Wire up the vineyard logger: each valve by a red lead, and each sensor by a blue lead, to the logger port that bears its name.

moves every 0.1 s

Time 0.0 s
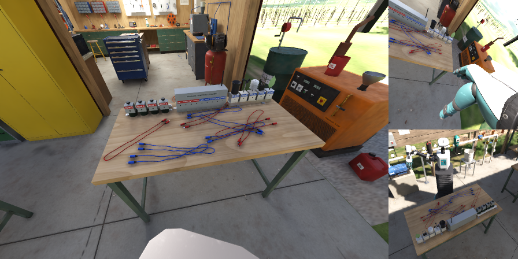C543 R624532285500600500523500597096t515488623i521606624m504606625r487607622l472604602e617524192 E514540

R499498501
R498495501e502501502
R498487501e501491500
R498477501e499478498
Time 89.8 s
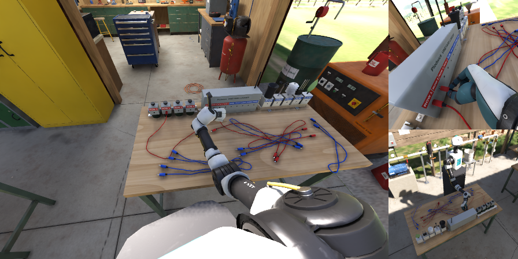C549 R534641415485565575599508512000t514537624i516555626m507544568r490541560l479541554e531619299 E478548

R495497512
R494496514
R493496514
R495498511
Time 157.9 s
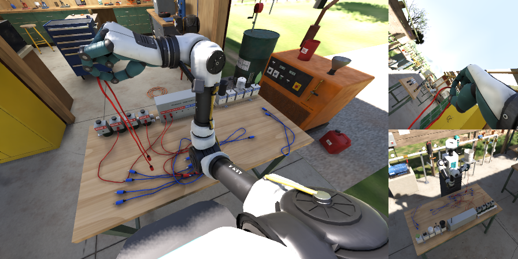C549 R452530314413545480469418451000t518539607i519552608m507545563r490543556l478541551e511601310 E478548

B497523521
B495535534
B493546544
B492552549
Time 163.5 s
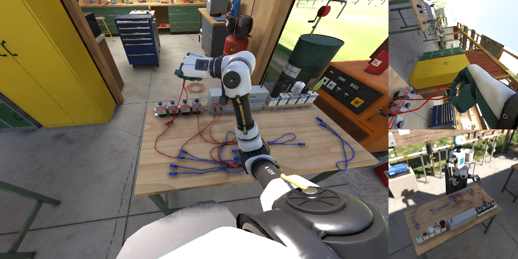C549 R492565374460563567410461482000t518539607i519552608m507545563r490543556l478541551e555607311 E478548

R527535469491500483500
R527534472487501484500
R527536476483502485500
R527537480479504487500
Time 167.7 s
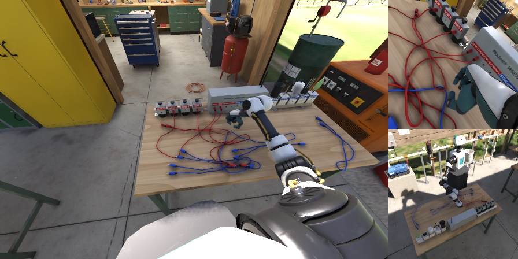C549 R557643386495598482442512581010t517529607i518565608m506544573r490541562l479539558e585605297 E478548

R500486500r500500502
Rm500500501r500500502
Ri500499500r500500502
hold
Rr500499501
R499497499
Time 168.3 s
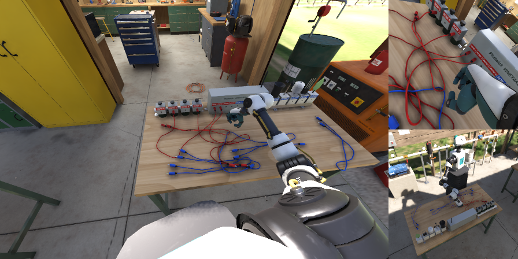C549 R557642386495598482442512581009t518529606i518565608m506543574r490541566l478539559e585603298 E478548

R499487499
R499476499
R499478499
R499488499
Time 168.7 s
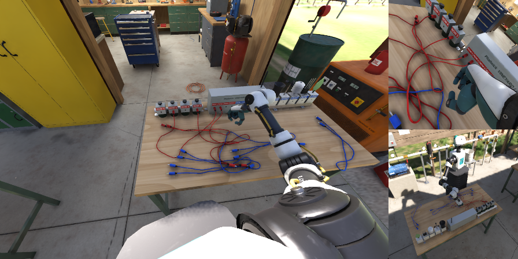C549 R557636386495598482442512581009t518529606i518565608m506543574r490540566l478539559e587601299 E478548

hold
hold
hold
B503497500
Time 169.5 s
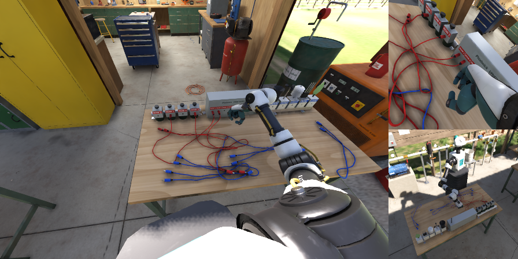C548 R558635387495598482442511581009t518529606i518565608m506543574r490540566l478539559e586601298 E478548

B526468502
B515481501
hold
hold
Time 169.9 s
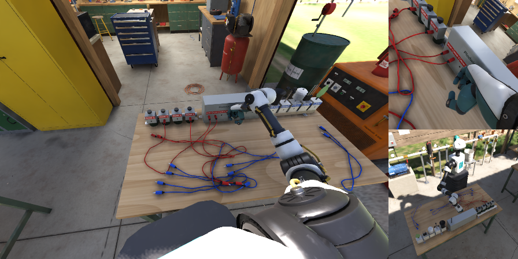C549 R556636384495598482442512581009t518529606i518565608m506543574r490540566l478539559e586601295 E478548

hold
hold
hold
hold
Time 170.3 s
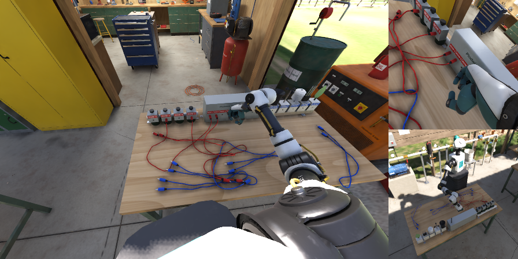C549 R557636386495598482442512581009t518529606i518565608m506543574r490540566l478539559e587601299 E478548

hold
hold
hold
hold
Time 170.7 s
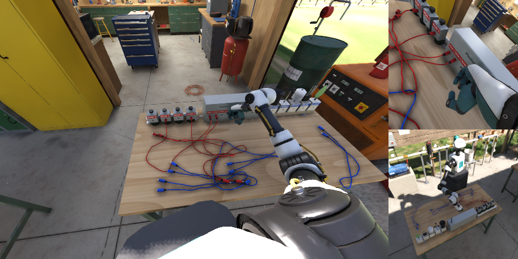C549 R557635386495598482442512581009t518529606i518565608m506543574r490540566l478539559e587601299 E478548

hold
R486499498501497499500
R471500495502493498500
R453500492505487496500
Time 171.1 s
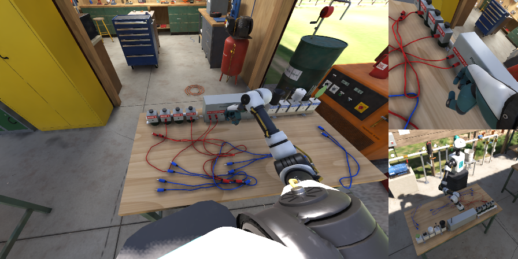C549 R550636385497599483438511577009t518529606i518565608m506543574r490540566l478539559e584603299 E478548

R445500490506483494500
R440500490508479493500
R439501489509476493500
R443501489510475494500
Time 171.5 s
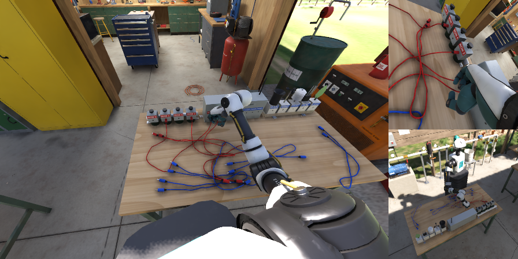C549 R529637382509599495419510558009t518529606i518565608m506543574r490540566l478539559e565614300 E478548

R445501489511474495500
R448501489512473496500
R450501489513472497500
R452501490513472498500
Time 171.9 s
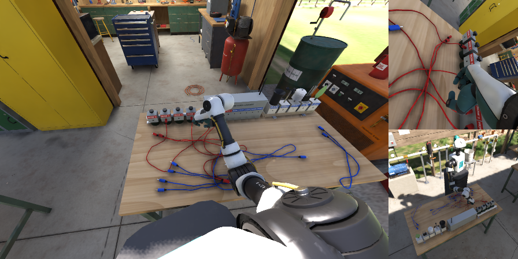C549 R510638378512598515404507528009t518529606i518565608m506543574r490540566l478539559e546619298 E478548

R455501490513472498500
R457501490514472500500
R459501490514471501500
R461501491514470503500
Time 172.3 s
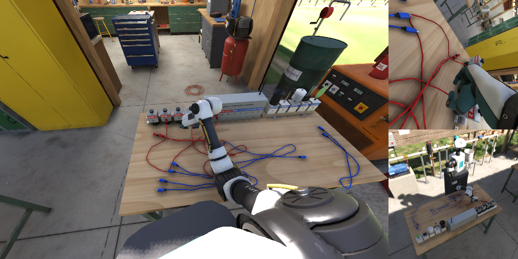C549 R493639376502593535401506492009t518529606i518565608m506543574r490540566l478539559e534621294 E478548

R462502492513470504500
R464502492513470505500
R465501493513470506500
R467501493512470508500
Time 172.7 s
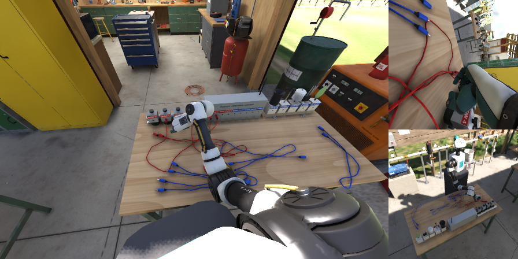C549 R479639374479586547411504454009t518529606i518565608m506543574r490540566l478539559e528621293 E478548

R467502494511470509500
R469504495510470510500
R469505496510470511500
R472507498508472511500
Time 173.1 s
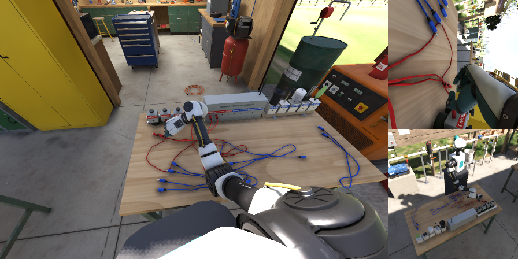C549 R466641372450575544435501424009t518529606i518565608m506543574r490540566l478539559e525618297 E478548

R475509499507475511500
R479511501504482508500
R482512501502489505500
R488508500501495502500
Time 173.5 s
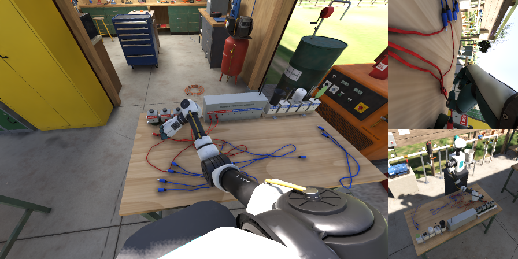C549 R457646372434567534454499411009t518529606i518565608m506543574r490540566l478539559e522612303 E478548

hold
hold
R500499498
hold
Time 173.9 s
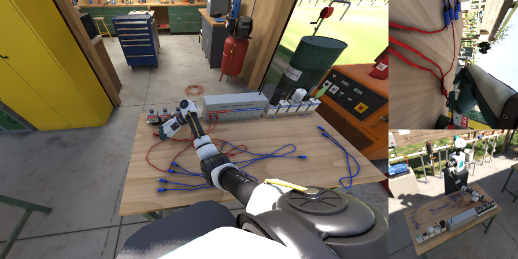C549 R457646372434567534454500411009t518529606i518565608m506543574r490540566l478539559e521612304 E478548

hold
hold
R499499499
hold
hold
R500498499
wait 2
R489508503498505496500
R479517507496509493500
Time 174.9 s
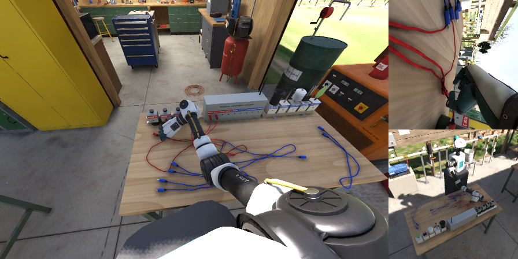C549 R456648373435568535453500412009t518529606i518565608m506543574r490540566l478539559e520611304 E478548

R479520507496508493500
R489517504
R497512501
R500507499
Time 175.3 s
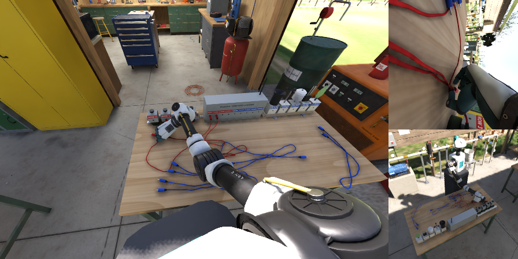C549 R451655375442573536447500416009t517530606i518565608m506543574r490540566l478539559e515607306 E478548

R500502499
hold
hold
Rt501505500i501494500
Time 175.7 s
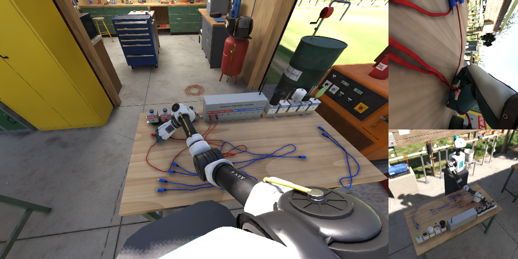C549 R451656375442573537446500416009t517529606i518565608m506543574r490540566l478539559e514607306 E478548

hold
Rt500504500
R500500499t500502500i501494499
Ri501494499
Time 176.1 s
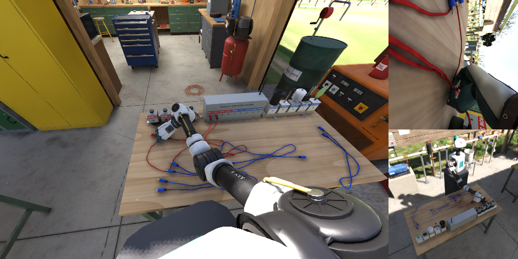C549 R451656375442573536447500415003t518534606i518560609m506543574r490540566l478539559e515607306 E478548

Rt500502500i500499499
Rt500503500
hold
Rt500503500
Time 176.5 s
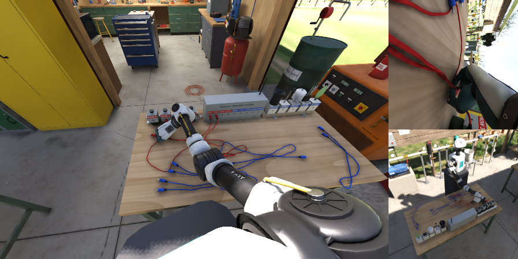C549 R451656375442573536446500416001t518536607i518560608m506543574r490540566l478539559e515607306 E478548

R500499499t500498500
Rt500502498i501495498m500500499r500500499
Rm500500498r500501498l501500498
Rt500503498i501495498m500500497
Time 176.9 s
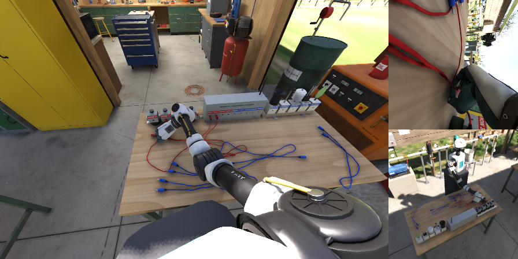C549 R451656375442573536446500416000t518537606i518559607m506543573r490540565l479539559e515607306 E478548

Rm500500497r500501498l500500498
Rr500500498
R500498499t500503498i500496498m500500498l500501499
R501497499t501504498i501495498l500501499
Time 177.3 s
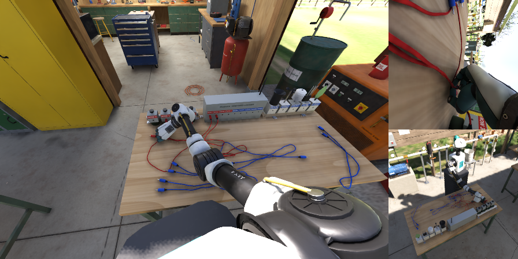C549 R451656375442573536446500416000t518537605i518558607m506544570r490541562l478539557e515607306 E478548

R505496496i501494497r500500499
R510496492t500505498m500500499r500501499l500500499
R512496490t500506497i501494497r500501498
R510495491t500507496i501494497m500500498l501500499
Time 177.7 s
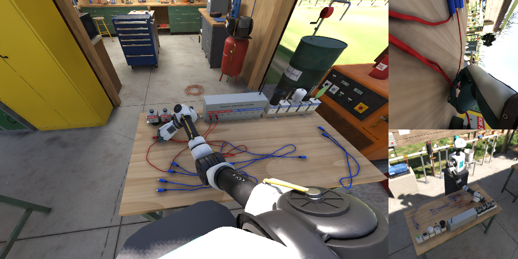C549 R454655373442573537446500416000t518539605i519555606m506543569r490541561l478540556e517611303 E478548

R507492493t501506497i501495498l501500499
R505490494t501506497i501495498
R503484497t500507497i501494498r500500499l500500499
R501483498t500508496i501493497m500501499
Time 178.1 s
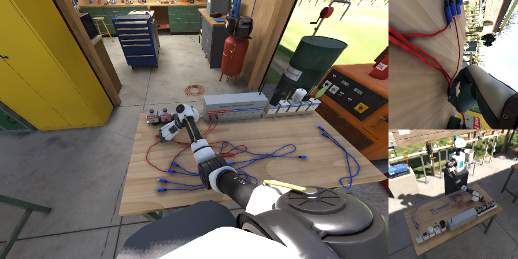C549 R457652371442573537446500416000t518540605i519554606m506543567r490541560l479540555e519613301 E478548

R499486499t500509496i501492497
Rt501510495i502491496r500501499l500501499
Rt501511494i502490495m500500499
Rt501512493i501489494r499501499
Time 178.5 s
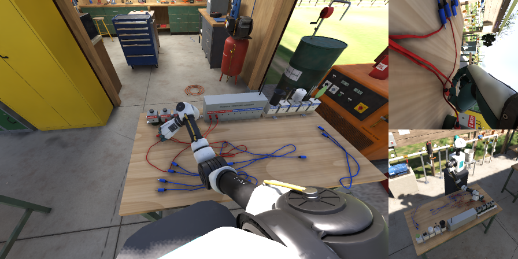C549 R457649371442573537446500416000t519540606i522553607m506544566r490542559l478541554e519613301 E478548

R500498499t501513493i500489494m500500499l500500499
Rt501513492i501488493m500500499r500500499
Rt501514491m500500499
R500498499t502515491i503487492m500500499r500500499l501500499
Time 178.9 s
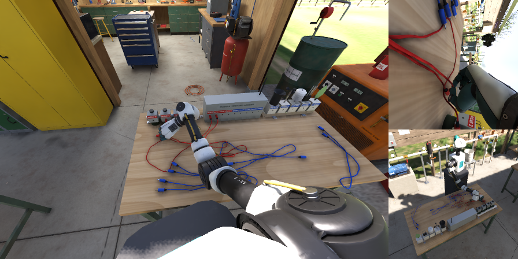C549 R457649371442573537447500416000t518540606i519553607m506544565r490542558l478541553e519613301 E478548

Rt502516490i503486491r500500499
Rm500501499l500501499
Rt502517489i503485490m500501499r500501499
Rr500501499
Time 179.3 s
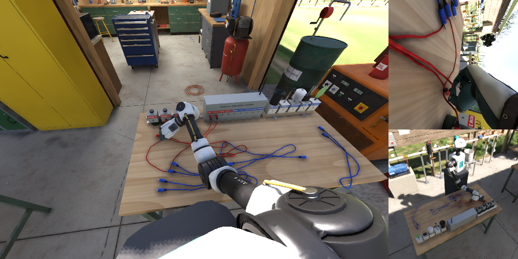C549 R457649371442573537447500416000t518540606i519553607m506545564r490542557l478542552e519613301 E478548

Rm500500499l500500499
R502499494500501500500
R506500485500503500500
R509502477500505500500
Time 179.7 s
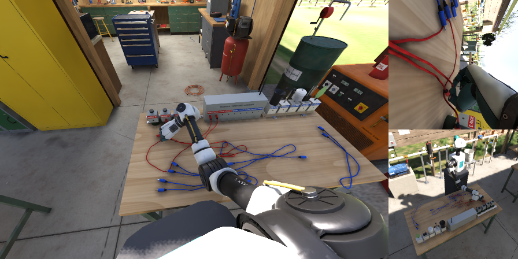C549 R458649369443573537445500416000t518541606i519553607m506545563r490543556l478542551e520615298 E478548

R510502474501506500500
R511504474501505500500
R511507475500505500500
R510509475500505500500
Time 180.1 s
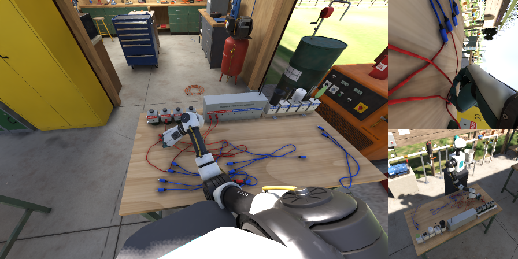C549 R463651361446573542439501420000t518541606i519553607m506545563r490543556l478542551e524623287 E478548

R510510475500505500500
R508509480500504500500
R505508488
R501505496t502514490i502487491l500500501
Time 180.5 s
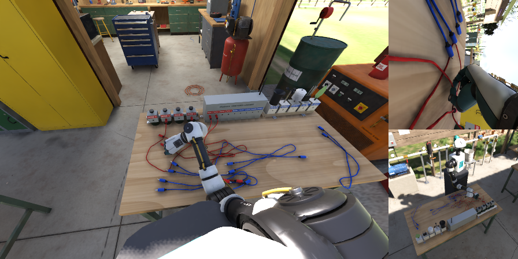C549 R466655354448573545435500424000t518541606i519553607m506545563r490543556l478542551e526628278 E478548

Rt501505495i501496496m500499505r500498503l500500503
Rt500493500i499507500m500498508r500498507l501498506
Rt500489501i498511501m500500507r500498508l501498507
Rt499488501i497512501m500500506
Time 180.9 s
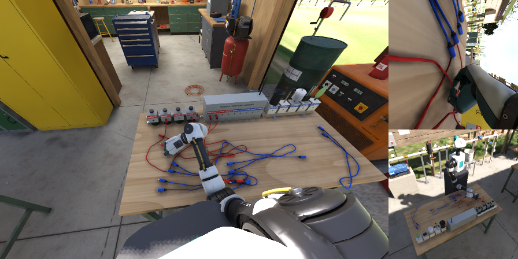C549 R466656353448573545435500424001t518535606i519559607m506543570r490541563l478540556e527628278 E478548

Ri498507501m500500504r500499503l501499503
Rt500498500i500502500m500500502l500500501
Ri500499500m500500501r500500501l500500501
R500495498m500500501
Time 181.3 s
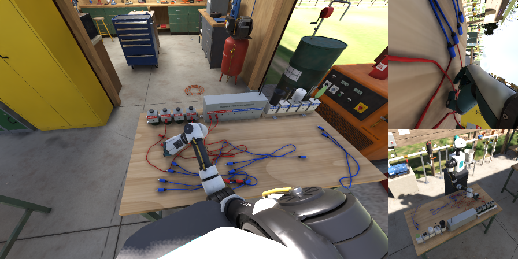C549 R466656353448573545435500424011t518529607i518565608m506544573r490540566l479539559e527628278 E478548

R502489497
R505480494
R508471491
R510466490
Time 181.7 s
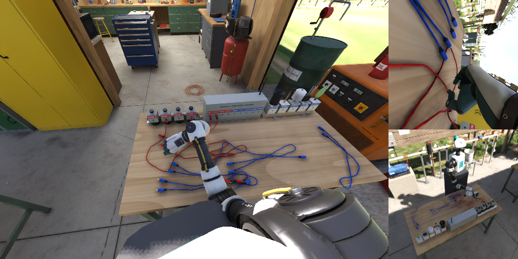C549 R468648351448573545435500424010t518529607i518565608m506543574r490540566l479539560e528628277 E478548

R509464491
R506471493
R502484496
hold
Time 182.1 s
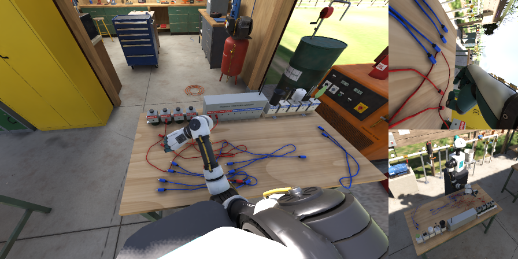C549 R471639349448573545435500424010t518529607i518565608m506543574r490540566l479539560e529628277 E478548

hold
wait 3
R499499500
hold
hold
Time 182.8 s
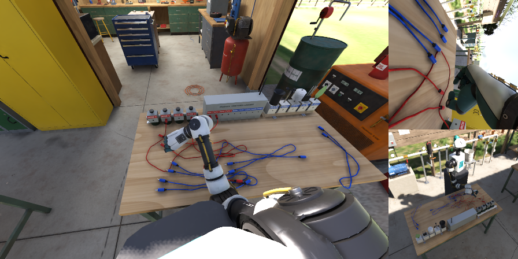C549 R470640350448573544435500424010t518529607i518565608m506543574r490540566l479539560e530628278 E478548

hold
R499498499
Rt500498504i499504506
Rt500487513i497516515
Rt501472517i497531516
Rt498466512i499534508
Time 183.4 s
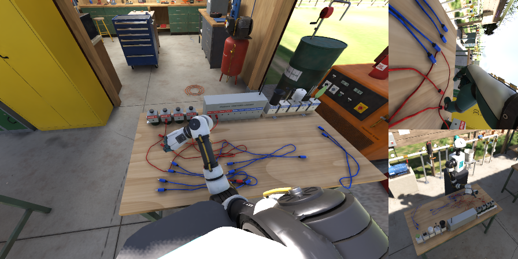C549 R470640350448573545435500424042t518510623i514589625m506544574r490540566l479539560e529628278 E478548

Rt498473504i501523501
hold
Rt499494499
hold
hold
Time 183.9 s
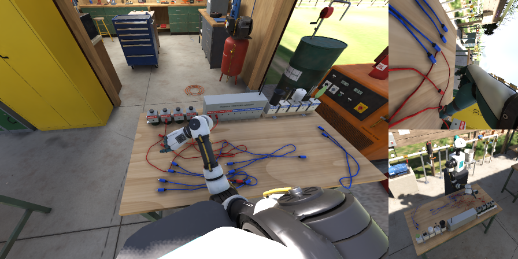C549 R470639350448573545435500424071t516488623i515605624m506544574r490540566l479539560e529628278 E478548

R496498510500497500500t500511501i500486501
R492497522501494501500i500483501
R489495536501488502500t500514501i500485501
R487496541501484502500t499511500i499487500
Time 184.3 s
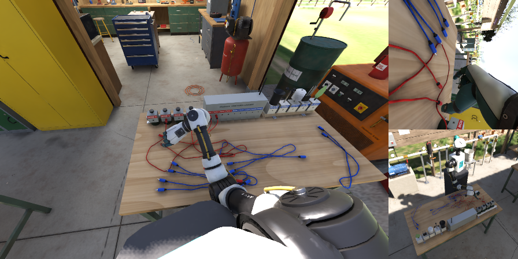C549 R467639359442572539444500417049t516502625i515588625m506544574r490540566l479539560e529624287 E478548

R487498540501482502500t499512500i499487500
R487503533502483502500t500511500i500488500
R487510522501487502500t500511500i500488500
R488515512501493501500t500510500i500488500
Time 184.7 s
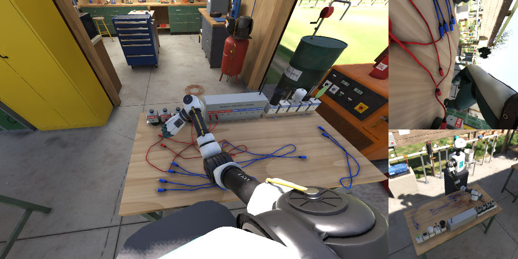C549 R462641370433569527462499408027t515515625i515572625m506544574r490540566l479539560e524612304 E478548

R492512503t500509500i500495500
Rt500510500i500494500
Rt500504500i500498500
Rt500503499i501492499m500500499r500500499l500500499
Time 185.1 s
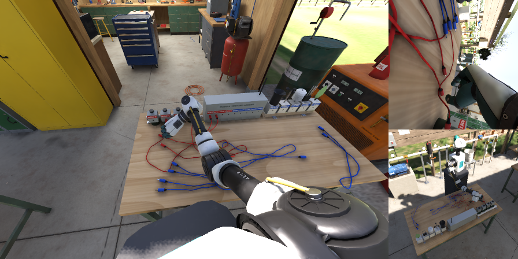C549 R461644371433569527462500407015t515524625i515566626m506544574r490540566l479539560e522610306 E478548

Rt500505500i500498500m499500500r499500500l501500500
Rt500505499i500496499
Rt501511497i501491497m500500498r500500498l500500498
Rt500501500i500502500m501500500r501500500l500499500
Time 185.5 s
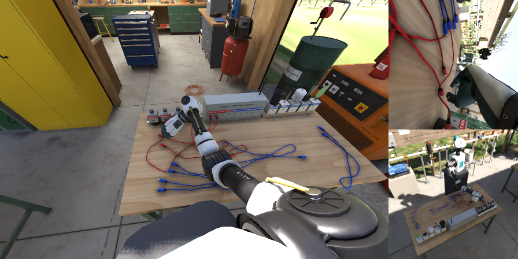C549 R461644371433569527462500408003t516532623i516558624m506544573r490540565l479539558e522610306 E478548

Rm500500501r500500501l500500501
hold
hold
R493504501500502500500
